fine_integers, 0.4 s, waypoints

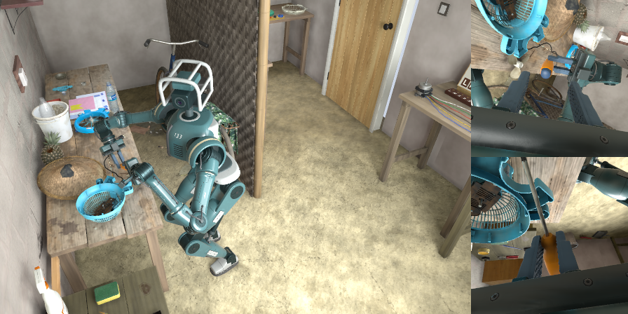R 386 -78 216, -12 57 -81, -98 -21 -1, 20. L 390 105 312, 15 -84 -52, 10 -51 85, 55. Base. Camera 596 1409 1349, -40 -68 -62, -86 51 -1
38594,-7783,21645,-20813,16703,6625,1959,38988,10536,31195,21146,1992,972,5490,0,0,0

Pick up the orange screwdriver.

40796,-564,24827,-19278,17401,7461,0,38986,10545,31202,21146,1986,975,5490,-7,8,0
